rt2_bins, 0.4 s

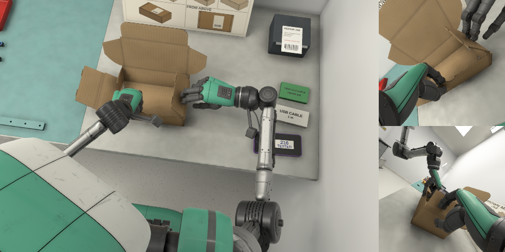R 468 -139 883, 4 67 -74, 1 74 67, 29, tips 15 24 124, 23 66 125, 7 69 125, -10 40 66, -21 39 60. L 424 17 851, -5 0 -100, -100 1 5, 0, tips 15 -40 123, 22 -52 125, 7 -52 124, -10 -43 56, -22 -42 51. Base. Camera 49 -169 1829, 34 2 -94, 14 -99 3

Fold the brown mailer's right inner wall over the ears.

0 128 139 116 97 129 128 167 128 128 128 129 130 128 127 128 128 128 128 128 128 128 128 128 128 128 128 128 128 255 128 128 128 128 128 128 128 128 128 128 128 128 128 128 128 128 128 128
